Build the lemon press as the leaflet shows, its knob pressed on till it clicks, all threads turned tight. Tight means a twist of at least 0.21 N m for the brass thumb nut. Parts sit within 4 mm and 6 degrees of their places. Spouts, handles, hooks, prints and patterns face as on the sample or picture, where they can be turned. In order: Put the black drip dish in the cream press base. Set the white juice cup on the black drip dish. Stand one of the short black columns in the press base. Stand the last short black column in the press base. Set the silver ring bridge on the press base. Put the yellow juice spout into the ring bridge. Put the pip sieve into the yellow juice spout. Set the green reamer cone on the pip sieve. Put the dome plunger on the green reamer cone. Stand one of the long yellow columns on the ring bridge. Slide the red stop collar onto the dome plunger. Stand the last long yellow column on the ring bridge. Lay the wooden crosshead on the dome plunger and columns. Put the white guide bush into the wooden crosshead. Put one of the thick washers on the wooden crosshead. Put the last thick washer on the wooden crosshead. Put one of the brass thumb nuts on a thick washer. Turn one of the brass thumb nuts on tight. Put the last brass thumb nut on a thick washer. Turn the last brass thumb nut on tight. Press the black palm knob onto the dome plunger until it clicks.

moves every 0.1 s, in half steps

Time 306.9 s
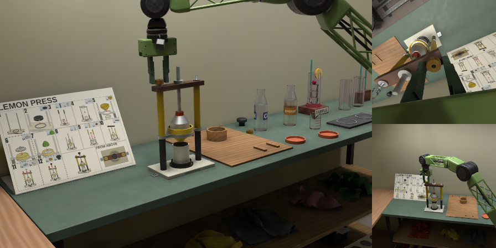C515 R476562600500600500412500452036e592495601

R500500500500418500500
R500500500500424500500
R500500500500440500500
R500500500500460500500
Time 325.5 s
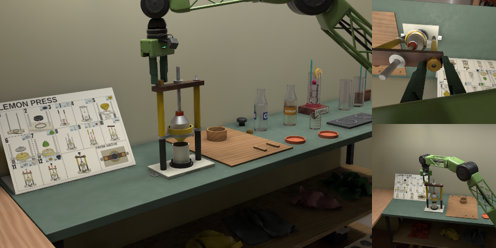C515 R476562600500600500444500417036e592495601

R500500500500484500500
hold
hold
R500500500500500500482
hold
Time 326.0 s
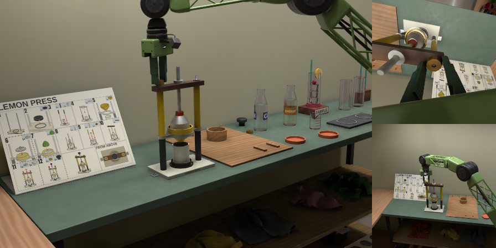C515 R476562600500600500450500413036e592495601

hold
hold
hold
hold
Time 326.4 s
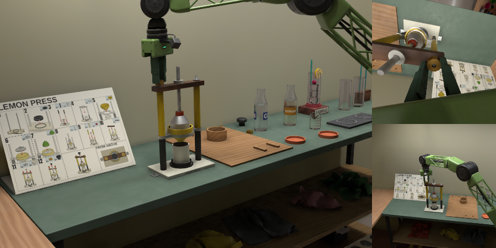C515 R476562600500600500450500413027e592495601

R500500500500516500500
R500500500500548500500
R500500500500574500500
R500500500500584500500
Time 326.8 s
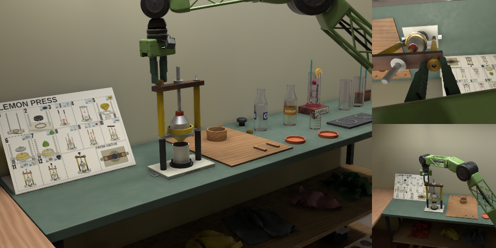C515 R476562600500600500426500432026e592495601

R500500500500584500500
R500500500500584500500
R500500500500584500500
R500500500500584500500
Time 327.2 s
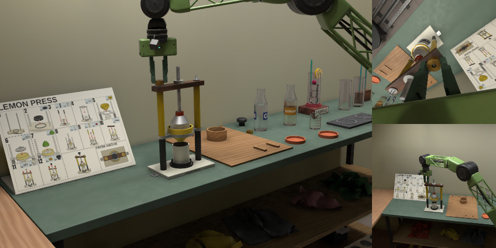C515 R476562600500600500401500488026e592495601

R500500500500584500500
R500500500500586500500
R500500500500586500500
R500500500500584500500
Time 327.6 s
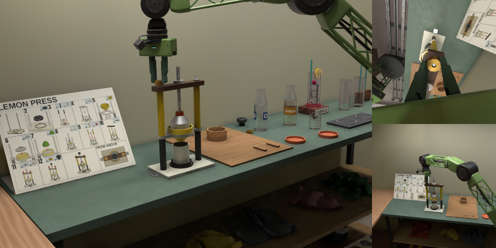C515 R476562600500600500413500549026e592495601

R500500500500584500500
R500500500500584500500
R500500500500584500500
R500500500500584500500
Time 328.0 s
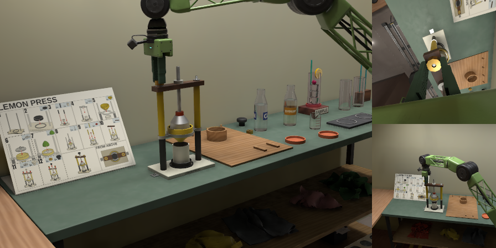C515 R476562600500600500457500590026e592495601

R500500500500586500500
R500498500500586500500
R500498500500584500500
R500498500500584500500
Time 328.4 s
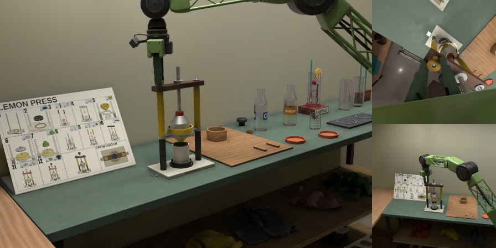C515 R476562600500600500518500598026e592495601

R500498500500584500500
R500498498500584500500
R500498498500584500500
R500498500500584500500
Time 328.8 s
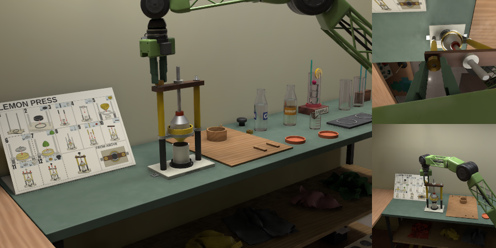C515 R476562600500600500572500569026e592495601

R500498500500586500500
R500498500500586500500
R500498498500584500500
R500498498500584500500
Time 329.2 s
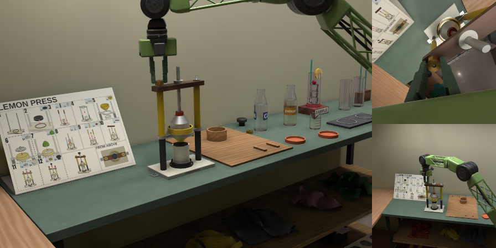C515 R476562600500600500599500514026e592495601

R500498498500584502500
R500498500500584502500
R500498500500584500500
R500498498500584500500
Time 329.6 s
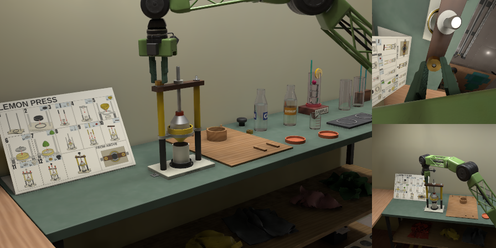C515 R476562600500600500589500454026e592495601

R500498498500586500500
R500498498500586500500
R500498500500584500500
R500498500500574500500
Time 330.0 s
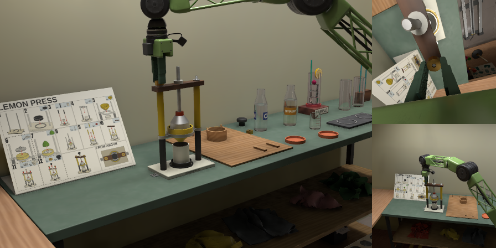C515 R476562600500600500545500411026e592495601

R500498500500544502500
hold
hold
R500498498500500500510
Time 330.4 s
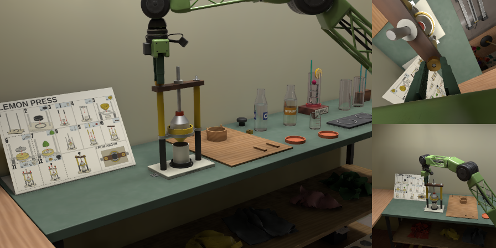C515 R476562600500600500527500404026e592494601

R500498498500500500509
hold
hold
hold
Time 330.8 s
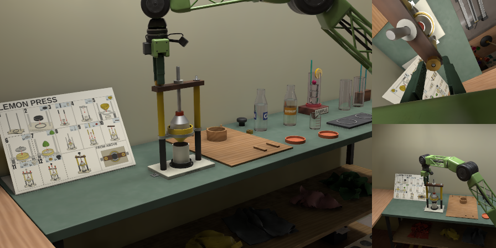C515 R476562600500600500527500404036e592494601

R500500500500478500500
R500500500500446500500
R500500500500426500500
R500500500500422500500
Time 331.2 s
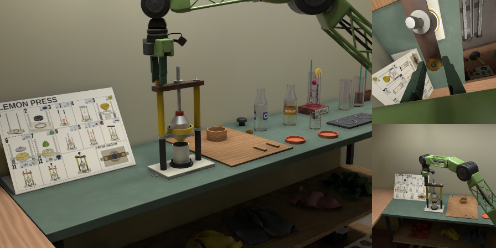C515 R476562600500600500562500422036e592494601

R500500500500424500500
R500500500500424500500
R500500500500422500500
R500500500500422500500
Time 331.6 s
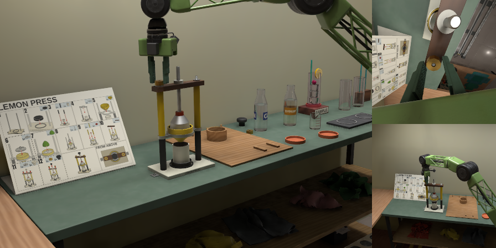C515 R476562600500600500595500468036e592494601

R500500500500422500500
R500500500500424500500
R500500500500434500500
R500500500500450500500
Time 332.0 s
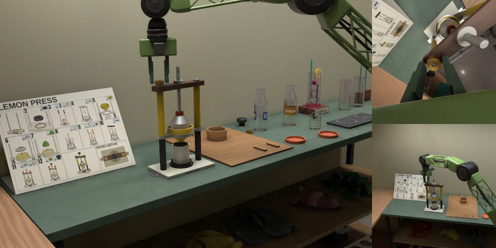C515 R476562600500600500598500519036e592494601

R500500500500472500500
R500500500500490500500
hold
R500500500500500500482
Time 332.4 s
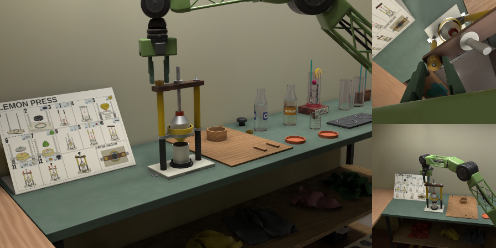C515 R476562600500600500596500527035e592494601

hold
hold
hold
hold
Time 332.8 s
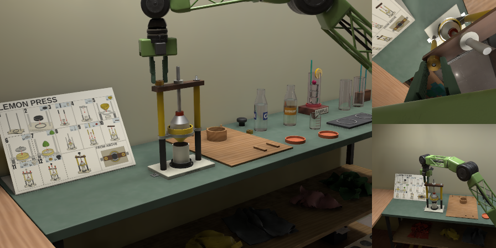C515 R476562600500600500596500527027e592494601

hold
hold
R500500500500524500500
R500500500500560500500
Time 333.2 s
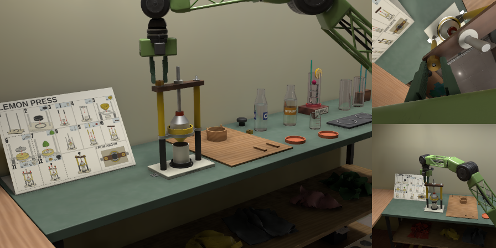C515 R476562600500600500599500515026e592494601

R500500500500580500500
R500500500500586500500
R500500500500568500500
R500500500500536500500
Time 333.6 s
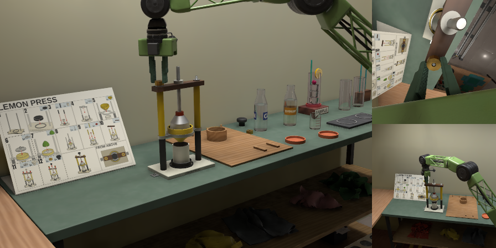C515 R476562600500600500594500465027e592494601

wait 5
R500502502
hold
hold
R500502500500504500510
R500502500500504500508
hold
hold
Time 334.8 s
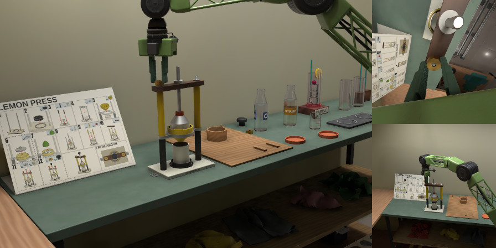C515 R476562600500600500593500464027e592494601

hold
hold
hold
hold
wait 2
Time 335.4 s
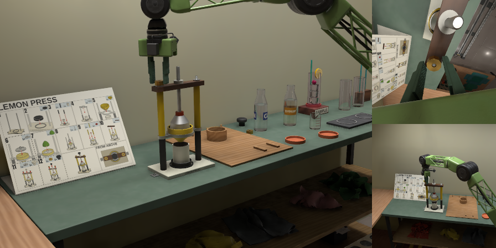C515 R476562600500600500593500462036e592494601

R500486500
R502466502
R506434506502504498500
R509412513504508498506
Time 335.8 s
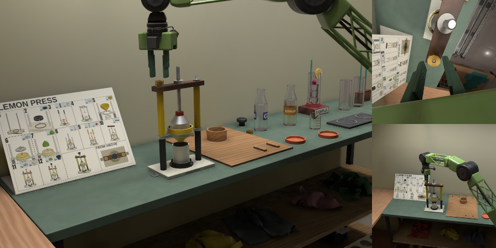C515 R477555601500600500592500461036e592494601

R520414525506508498500
R533430542506508496500
R550462561504508496500
R559498576504510496500
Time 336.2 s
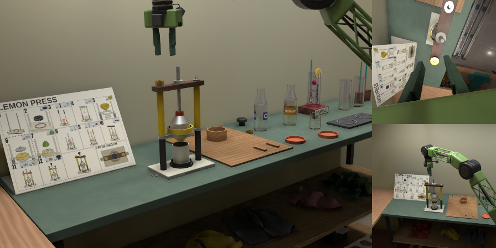C515 R483541609502600504590500456042e597489604

R567524585506510496500
R565544582506510496500
R563558578506510496500
R561558578506510496500
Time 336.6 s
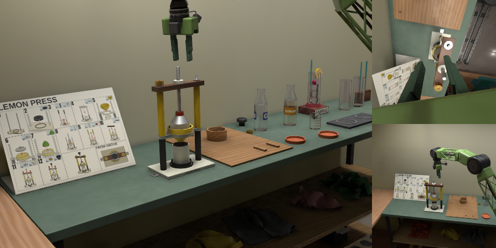C515 R497549627505600508586500449042e609479611

R559560576506508496500
R561562578504508496500
R563560576504510496500
R561560576506510496500
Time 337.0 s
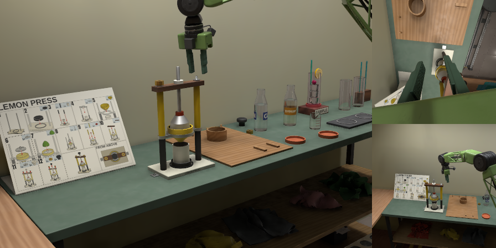C515 R510562643508599511582500443042e616474618

R561560574506510496500
R561560576506510496500
R561560578504510496500
R561562576504510494500
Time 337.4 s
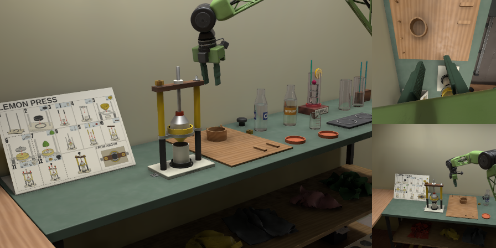C515 R521573658511598514579500438042e621471625

R561562576506510494500
R561560576506510496500
R561558576504510496500
R561560576504508494500
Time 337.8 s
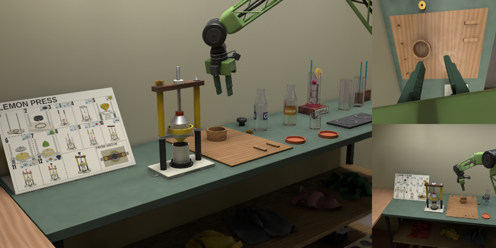C515 R536588676515597517573500432042e623472633

R561562576506508494500
R561560576506510496500
R561560576504510496500
R559564574504510494500
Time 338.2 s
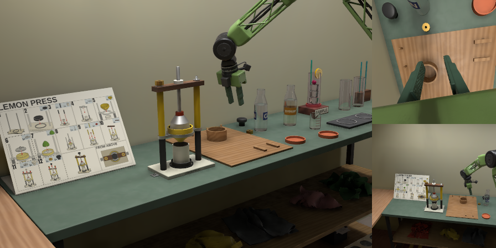C515 R549601692520596519568500427042e623474643

R559568572504510494500
R558570570504510494500
R552572562504510496500
R543572553504508496500
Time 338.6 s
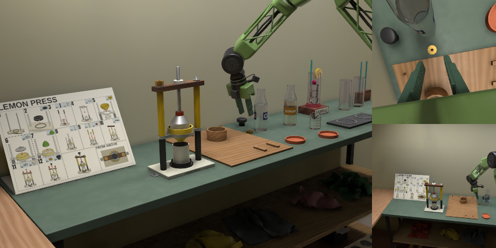C515 R561616707525595520563500422042e621479654

R528558534504506496500
R513540517
R504520504
R502506502
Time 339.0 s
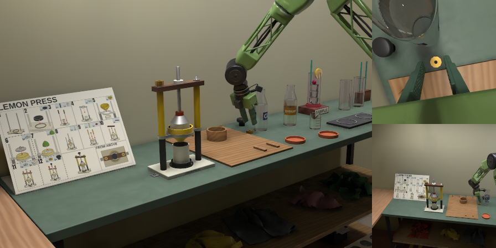C515 R565626712527594521561500421042e618483659

hold
hold
R500512498
R500524498
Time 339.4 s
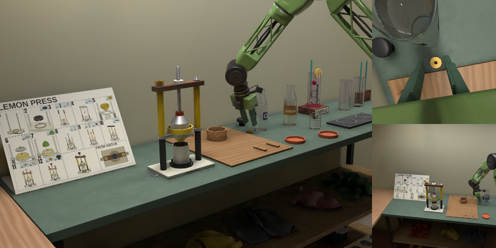C515 R565627712527594521561500421042e618484659

R500538498
R500544498
R498538500
R500524500
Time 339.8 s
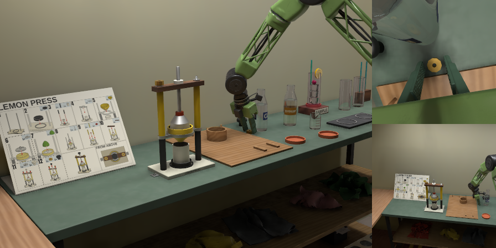C515 R565635712527594521561500421042e614488661

hold
hold
hold
R500502500500502500478
hold
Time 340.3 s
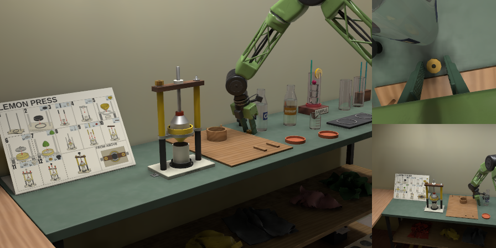C515 R565636712527594521560500420041e613489661

hold
hold
hold
hold
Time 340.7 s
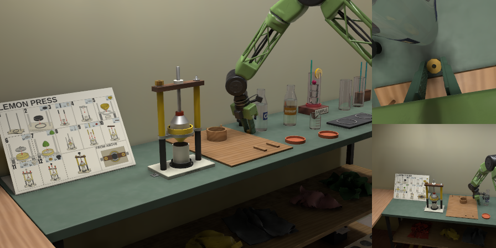C515 R565636712527594521560500420028e613489661

R500496500
R500484500500498500500
R498468500500496500500
R496440498500488500500
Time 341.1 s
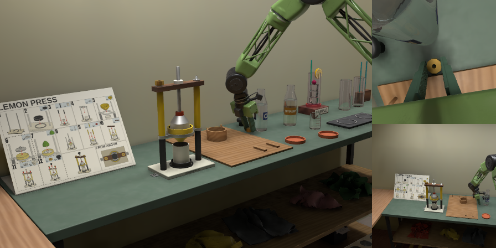C515 R565633712527594521561500421028e615487660

R494416494500480500500
R489398485500476500490
R479396477500474498500
R472402464500472498500
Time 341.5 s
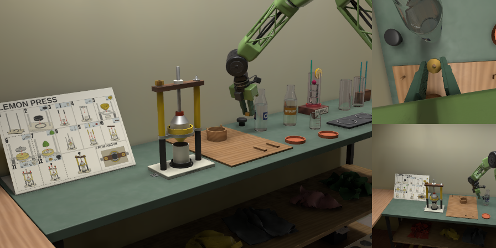C515 R562613709523594525574500432026e624477652

R467406452500472500500
R462414443500472500500
R456422437500472500500
R450434431500472500500
